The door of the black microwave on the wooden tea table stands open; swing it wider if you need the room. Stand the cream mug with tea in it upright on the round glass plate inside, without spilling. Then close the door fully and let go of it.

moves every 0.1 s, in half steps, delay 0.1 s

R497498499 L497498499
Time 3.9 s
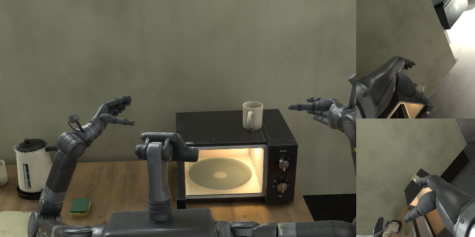C523 R580618538422512561562519576096t515488623i521606624m504606625r487607622l472604602e615685481 L453642600599495515515540409096t515512623i521394624m504394625r487393622l472396602e379727560

R494502502
R490508507
R483520520
R474534531
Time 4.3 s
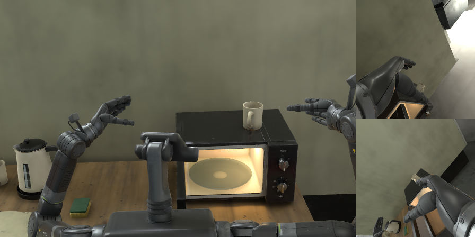C523 R578620540422511561562519576096t515488623i521606624m504606625r487607622l472604602e616687483 L453642600599496515515540409096t515512623i521394624m504394625r487393622l472396602e379727560

R465550547
R458560560
R458566570499500498500
R458566577499502498500
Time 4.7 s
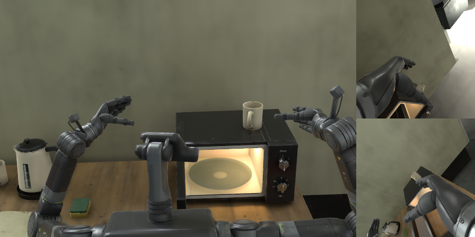C523 R571632552422512562563519576096t515488623i521606624m504606625r487607622l472604602e617697504 L453642600599496515515540409096t515512623i521394624m504394625r487393622l472396602e379727560

R463560579497504497500
R466558584496506495500
R474552588496510493500
R479548591496512493500
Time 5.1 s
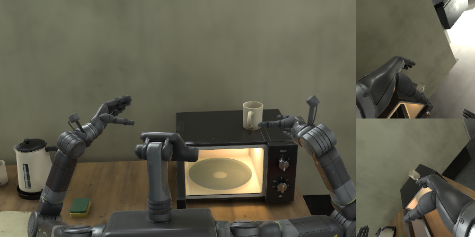C523 R565645571425515565566518572096t515488623i521606624m504606625r487607622l472604602e615705517 L453642600599496515515539409096t515512623i521394624m504394625r487393622l472396602e379727560

R484542593495514491500
R489536596494516489500e501482502
R497528600493518490500e492482534
R502522602492520488500e477490573
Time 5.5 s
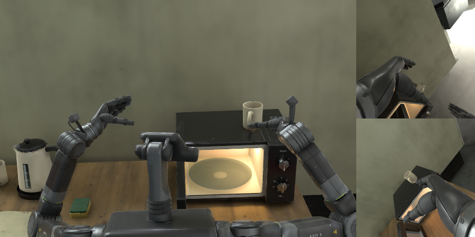C523 R563654592434523571575516564096t515488623i521606624m504606625r487607622l472604602e614703520 L453642600599496515515540409096t515512623i521394624m504394625r487393622l472396602e379727560

R507516605491522486500
R510510604491524484500
R515504604491526484500
R519500605491528484500
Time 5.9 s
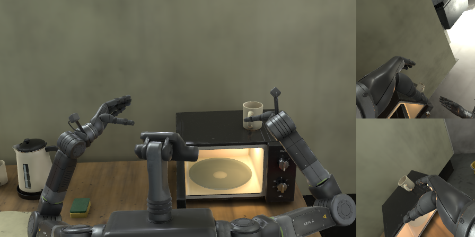C523 R565657614449535579586512550096t515488623i521606624m504606625r487607622l472604602e607701538 L453642600599496515515539409096t515512623i521394624m504394625r487393622l472396602e379727560

R523496604490530482500
R526492601490530482500
R527488590491528484500
R525488576492522488500e462460540
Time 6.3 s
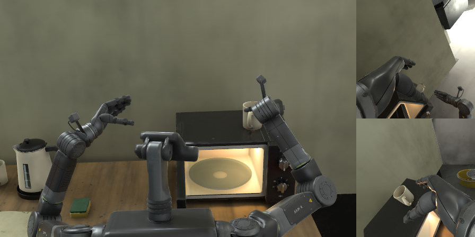C523 R571657636469546583595504532096t515488623i521606624m504606625r487607622l472604602e597695552 L453642600599496515515539409096t515512623i521394624m504394625r487393622l472396602e379727559

R520490555494518489500e476464523 L499498496
R517492532496512493500
R509494516499508496500
hold
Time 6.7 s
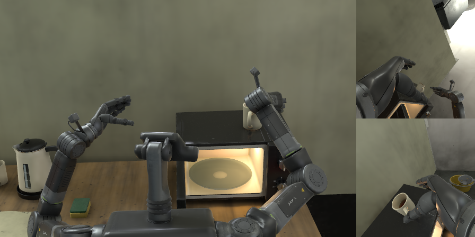C523 R574656645480550584597500524096t515488623i521606624m504606625r487607622l472604602e593690555 L453642600599496515515539409096t515512623i521394624m504394625r487393622l472396602e379727560

hold
R501496497
hold
R499500503t500503501i500498501m500499500r500498500l500499501
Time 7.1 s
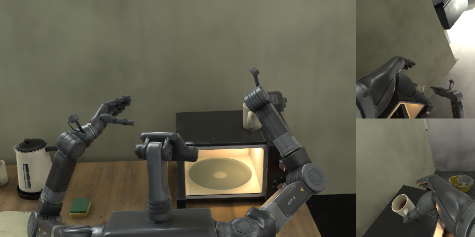C523 R575656645480550584597500523096t515488623i521606624m504606625r487607622l472604602e592690555 L453642600599496515515540409096t515512623i521394624m504394625r487393622l472396602e379727560

R495508510t500513503i500494502m500496500
R491518524t500504501i500498501m500499500
R488530540t500498499m500499500
R484536549
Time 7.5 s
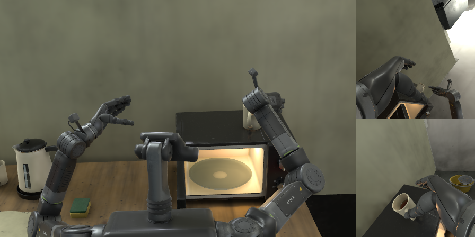C523 R573660650480550584597500523094t515494625i521602626m504604625r488605622l472603603e591691557 L453642600599496515515540409096t515512623i521394624m504394625r487393622l472396602e379727560

R482536550t500496499
R486534549
R486534549e482502514
R489532544e483496514
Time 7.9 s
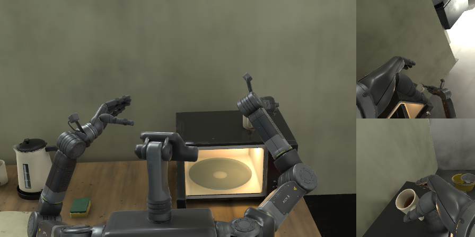C523 R570668661480550584597500523096t515490623i521602626m504604625r488605622l472603603e587693561 L453642600599496515515539409096t515512623i521394624m504394625r487393622l472396602e379727560

R490524535
R493516523
hold
hold
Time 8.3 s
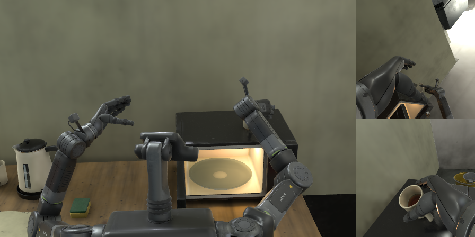C523 R569672667480550584597500523096t515490623i521602625m504604625r488605622l472603603e584693563 L453642600599496515515539409096t515512623i521394624m504394625r487393622l472396602e379727560

hold
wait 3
R499496496
hold
hold
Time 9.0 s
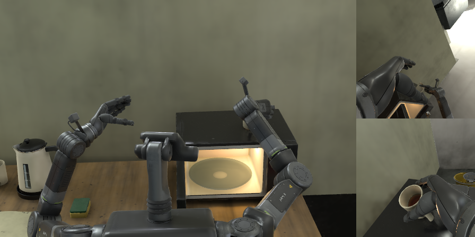C523 R569672667480550584597500523096t515490623i521602625m504604625r488605622l472603603e584693563 L453642600599496515515539409096t515512623i521394624m504394625r487393622l472396602e379727560

hold
R498498501t500506501i500499500m500497500r500497500l500499501
R497500503t500508501i500497500m500495500r500495500l500498501
R497502503i500498500m500495500r500495500l500497501
Rt500505500i500505498m500495500r500495500l500496502
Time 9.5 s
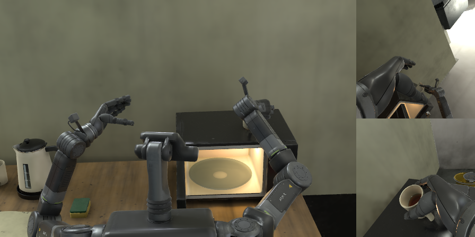C523 R569672667480550584597500523086t515497625i521597627m504600625r488600622l472599605e584693563 L453642600599496515515539409096t515512623i521394624m504394625r487393622l472396602e379727560

R498500501t500504500i500507498m500495500r500495500l500495502
Rt500504500m500495500r500495500l500495502
Rt500504500m500495500r500495500l500495502
Rt500504500m500495500r500495500l500494501
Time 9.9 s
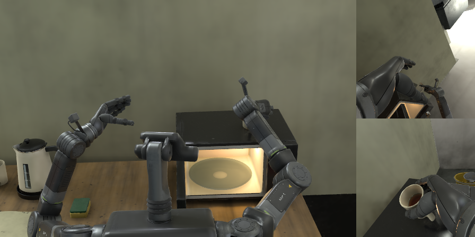C523 R568673668480550584597500523082t515501624i521603625m504594625r488594622l473590609e584693563 L452642600599496515515539409096t515512623i521394624m504394625r487393622l472396602e379727560

Rt500499500m500495500r500495500l499496500
R501498497t499500500m500499500r500501500l499499500
Rt500515500i500494502m500497500r500502500l499510497
R499496498t501532498i500486504m500493500
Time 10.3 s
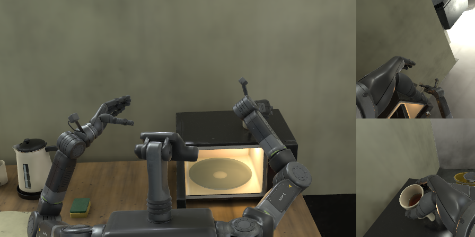C523 R568673668480550584597500523079t515502624i521601626m504591625r488592622l473586610e584693563 L453642600599496515515539409096t515512623i521394624m504394625r487393622l472396602e379727560

R499488496t503542494i499480503m500489499
R498478494t503538494m500486499
R495466485t503538493i500484502m500483498r500499500l500499500
R489462474t505538493
